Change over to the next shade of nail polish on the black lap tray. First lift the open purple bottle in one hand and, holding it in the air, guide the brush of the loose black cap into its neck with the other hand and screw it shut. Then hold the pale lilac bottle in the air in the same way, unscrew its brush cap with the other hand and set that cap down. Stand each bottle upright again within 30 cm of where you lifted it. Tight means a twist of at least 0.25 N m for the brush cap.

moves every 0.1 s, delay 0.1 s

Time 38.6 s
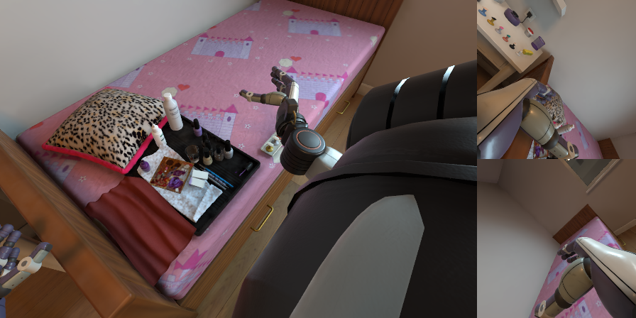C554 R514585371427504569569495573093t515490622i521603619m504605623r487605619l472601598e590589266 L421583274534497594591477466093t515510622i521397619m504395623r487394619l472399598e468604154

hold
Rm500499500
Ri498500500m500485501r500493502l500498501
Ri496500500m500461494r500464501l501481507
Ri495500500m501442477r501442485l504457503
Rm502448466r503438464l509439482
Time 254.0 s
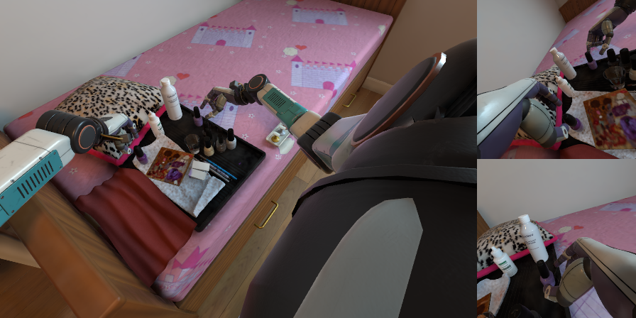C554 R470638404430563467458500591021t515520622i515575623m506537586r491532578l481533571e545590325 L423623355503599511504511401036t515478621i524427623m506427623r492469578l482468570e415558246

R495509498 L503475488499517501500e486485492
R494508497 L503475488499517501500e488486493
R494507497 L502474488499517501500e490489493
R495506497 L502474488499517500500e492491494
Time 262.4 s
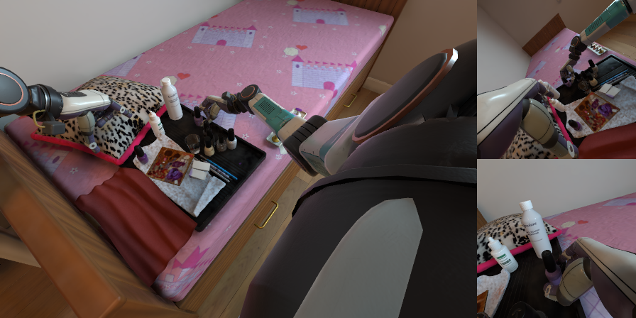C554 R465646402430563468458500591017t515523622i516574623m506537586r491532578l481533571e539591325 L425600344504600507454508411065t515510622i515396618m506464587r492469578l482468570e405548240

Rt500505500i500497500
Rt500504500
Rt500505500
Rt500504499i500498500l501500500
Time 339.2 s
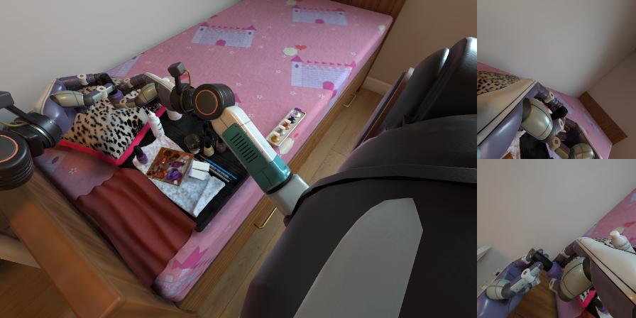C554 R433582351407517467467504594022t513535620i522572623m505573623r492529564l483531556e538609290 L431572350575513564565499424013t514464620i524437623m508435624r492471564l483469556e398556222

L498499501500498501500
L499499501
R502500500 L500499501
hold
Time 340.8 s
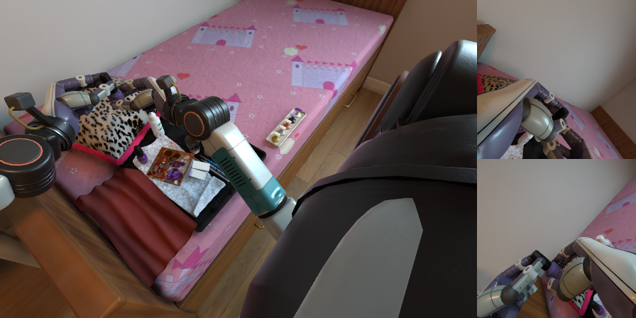C554 R434582351402517488488503599022t516533621i524571623m507571622r492529564l483531556e534612279 L431572351561514578579499439014t516468622i524439623m507439622r492471564l483469556e396543226

Rt500500499i499501500m499500500r499500500e505499505
Rt500500499m500501500r499500500
R500499500t500500499i499501500m500501500r500500499
Ri500501500m500501500r500500499
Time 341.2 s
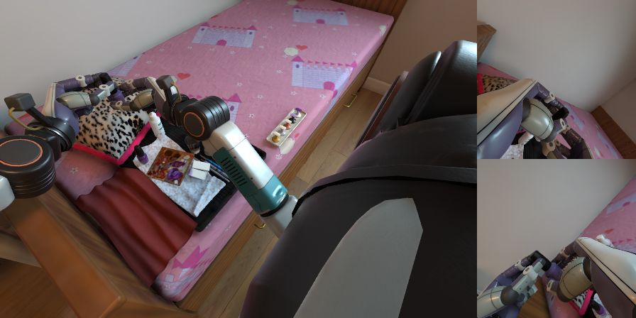C554 R433582351402517488488503599027t516531621i523573623m506572623r492529564l483531556e535611280 L431572350561514578579499439014t516468622i525440622m507439622r492471564l483469556e396543226

Rt500498500i500503500m500503500
Rt500492501i500507500m500507500r500500503l500499504
Rt500487501i500507500m500508500r500499505l500500505
Rt500490501i500504500m500505500r499501509l499501510
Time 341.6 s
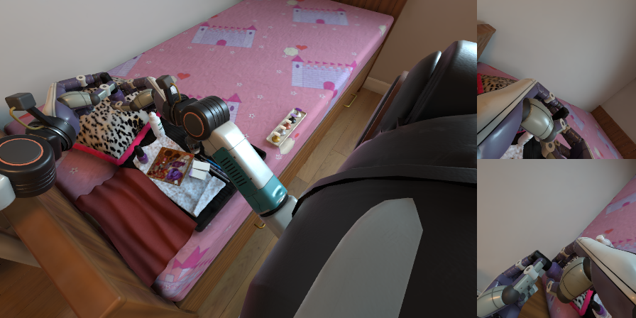C554 R434582351402517488489503599032t516529621i523576623m506576623r492529565l483531557e535611280 L431572351561514578579499438014t516468622i525440622m507439622r492471564l483469556e396543226

Rt499495500i501500500m500501500l500501506
Ri501498500m500498500e504499504
R500500500i500497500m500497500r500501503l500501502e507499507 Lt507455471m498522487
Ri500497500m500497500r500501503l500501502e507499507
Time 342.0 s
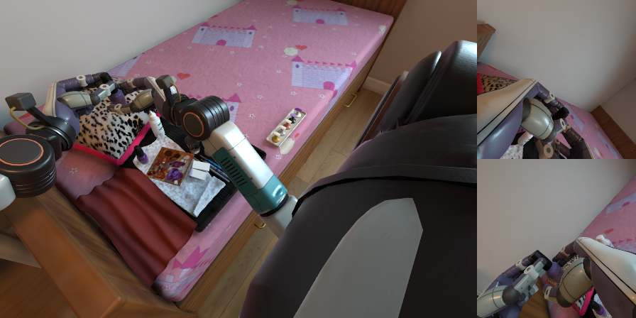C554 R433582351402517488489503599045t515519622i524579623m506580623r491530574l482531565e536611280 L431572351561514578579499438014t516468622i525440622m507439622r492471564l483469556e396543226

R501499500500500499500i500497500m500497500l500501502e507498509
R500498500501498494500r500501502l500501505e510495520
R500497501501495489500m500498500
R500497502502494486500r500501501
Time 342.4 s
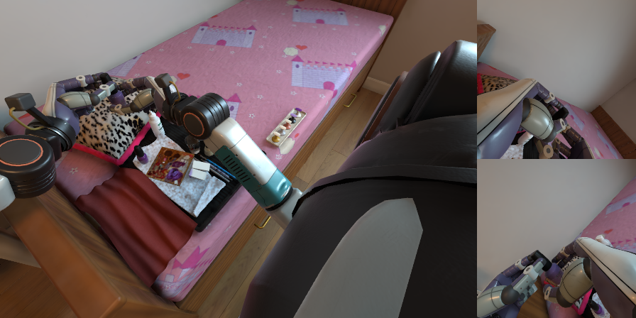C554 R433582351403521487487503599042t515519622i524576623m506577623r492531577l482532567e539610286 L431572351561514578579499439014t516468622i525440622m505439622r492471564l483469556e396543226

R500497501502494486500
R500497501502494486500l500500501
R499496502502494486500
R499496501502494486500
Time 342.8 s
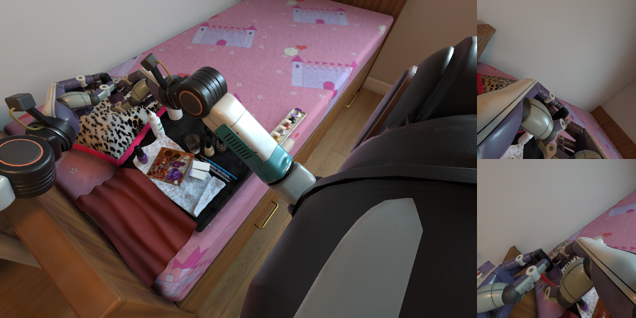C554 R434582351411541480479504598041t515519622i524576623m506575623r492532579l482533570e541606299 L431572351561514578579499439014t516468622i525440622m505439622r492471564l483469556e396543226

R499497501502495486500
R500497502502495486500 Lt506455471i494527488m500521488
R499497501502494487500
R500498501501496492500
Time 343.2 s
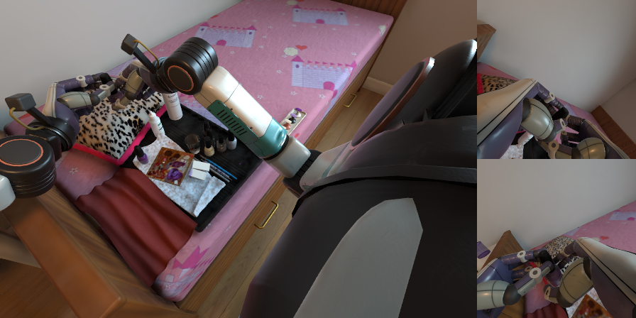C554 R434581352424560474473506596041t515519622i524576623m506575623r492532578l482532570e538600312 L431572351561514578579499439014t516468622i525440622m505439622r492471564l483469556e396543226

hold
hold
R501498499
hold
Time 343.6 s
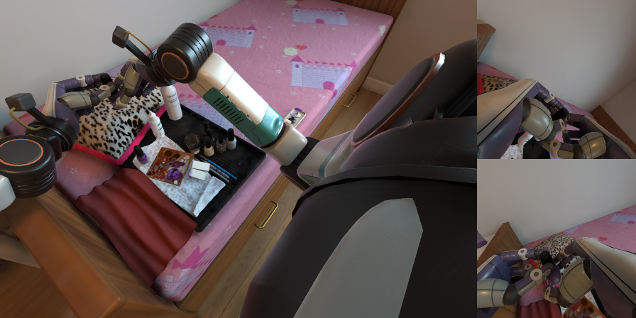C554 R434581352430565472470508595041t515519622i524576623m506575623r492532578l482532570e537598316 L431572351561514578579499438014t515468622i524440622m507439622r492471564l483469556e396543226

hold
hold
R499500499502500501500t500501500i500497500m500499500
R499500499503501502500t500504500i500494500m500495500
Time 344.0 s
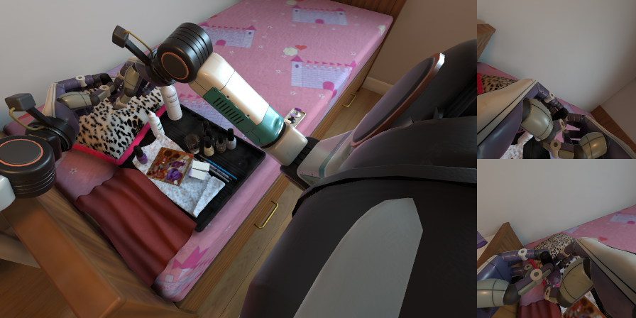C554 R434581352429565472470508595041t515519622i524576623m506575623r492532578l482532570e537598316 L431572351561514578579499439014t515468622i524440622m507439622r492471564l483469556e396543226

R500500499502501501500i500494500 Lt508455470m498521489
Rt500504500i500493500m500495500
Rt500504500i500498500m500495500
Rt500504500m500495500
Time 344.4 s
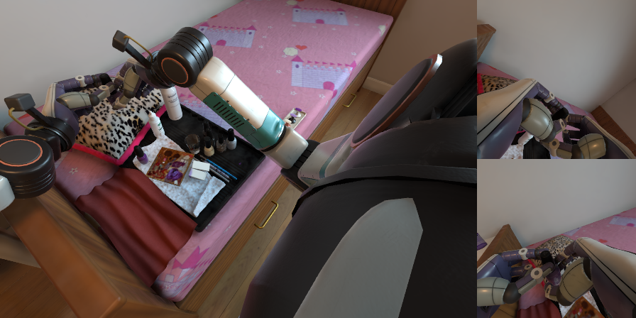C554 R433581352428565475470504595033t515523622i524571623m506571623r492532578l482532570e538598315 L431572350561514578579499439014t515468622i524440622m508438622r492471564l483469556e396543226

Rt500504500m500495500
Rt500504500m500501500
Rt500504500
Rt500505498i499494499m500495498
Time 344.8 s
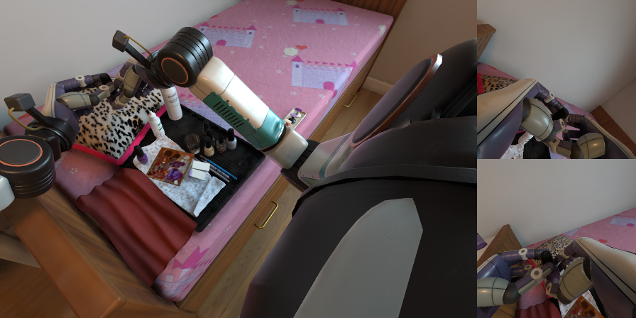C554 R433581352428565475470504595027t515527622i524570623m506568623r492532578l482532570e538598315 L431572350561514578579499439014t515468622i524440622m508439622r492471564l483469556e396543226

Rt501514495i499488498m500488496r500499496l501499497
Rt502521492i498484497m499484495l501499496
Rt502517494i499488497m499489496r500499496l502499496
Rr500499496l502499496
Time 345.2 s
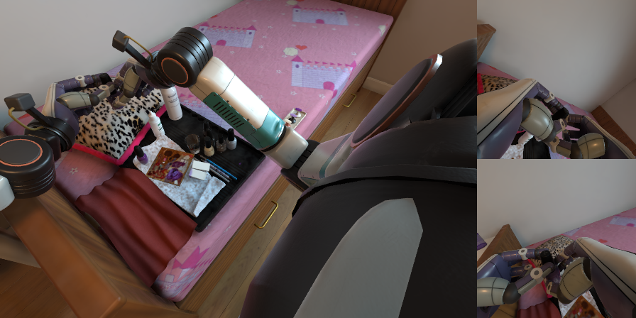C554 R433581352428565475470504595024t515528621i524568623m506566623r492531576l482532568e538598315 L431572350561514578579499439014t515468622i524440622m508439622r492471564l483469556e396543226

Rt502517494m500491497r500499496l502500496
Rt502518494r500499496l501499496
Ri498488498r500499496l501499496
Rt502519494r500499496l500499496
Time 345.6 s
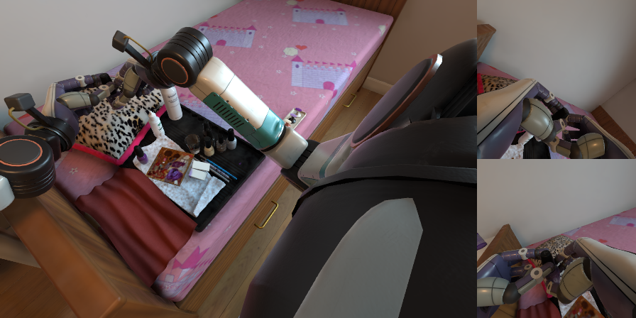C554 R433581352428565475470504595023t515529621i525568623m506566623r492530572l484531562e538598315 L431572350561514578579499439014t515468622i524440622m508439622r492471564l483469556e396543226

Rt502519493i498487497m500490496r500499496
Rt502520493r500499496 Lt509455470m497520490
Rm500489496r500499496l500501499
Rt502521492i498486497r500500496l500501499 Lt506464481i496521493m499516493r500500499
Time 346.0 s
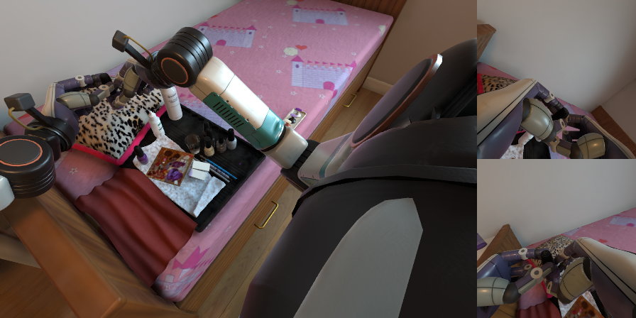C554 R433581352428565475470504595023t515529621i524568623m506566622r492529568l484530559e538598315 L431572350561514578579499439014t515468622i524440622m507438622r492471564l483469556e396543225

Rt503524491i498485497m500488496l500501499 L501500500500500500500t502486495i499507498m504507497
Rt503524490i497484496r500500497 L502500501t500501500i500500499m504500500r499500500l499500500
Rm500488495r500500497 Li499499500m501499500r499500500l500500499
Lt500499499i500498500m501498500r500500499l501500500
